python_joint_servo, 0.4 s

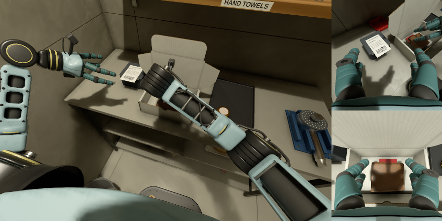R joints 54 -10 -64 88 8 -104 157, 508 110 104, 64 -2 -77, -3 -100 -1, 75, tips 19 -45 131, 19 47 131, -19 63 131, -19 -60 130. L joints -3 47 35 117 87 -83 60, 473 369 180, 65 -50 -57, -61 -79 0, 112, tips 19 66 131, 19 -66 131, -19 -66 131, -19 66 131. Torso joints 595. Base. Head 16 54. Camera 123 23 505, 56 16 -81, 27 -96 0
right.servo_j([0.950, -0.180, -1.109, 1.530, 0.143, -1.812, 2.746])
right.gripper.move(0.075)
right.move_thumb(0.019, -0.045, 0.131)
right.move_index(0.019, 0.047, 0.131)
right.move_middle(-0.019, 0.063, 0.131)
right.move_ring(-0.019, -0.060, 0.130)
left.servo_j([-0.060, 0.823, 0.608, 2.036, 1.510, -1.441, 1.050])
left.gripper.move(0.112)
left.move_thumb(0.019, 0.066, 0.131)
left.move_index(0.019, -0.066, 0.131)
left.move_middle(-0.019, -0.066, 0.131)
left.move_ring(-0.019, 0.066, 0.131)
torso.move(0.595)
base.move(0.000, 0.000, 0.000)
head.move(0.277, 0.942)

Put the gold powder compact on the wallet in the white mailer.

right.servo_j([0.918, 0.023, -1.037, 1.793, 0.175, -1.884, 2.672])
right.gripper.move(0.046)
right.move_thumb(0.019, -0.043, 0.131)
right.move_index(0.019, 0.042, 0.131)
right.move_middle(-0.019, 0.051, 0.131)
right.move_ring(-0.019, -0.046, 0.131)
left.servo_j([-0.059, 0.823, 0.607, 2.037, 1.510, -1.441, 1.051])
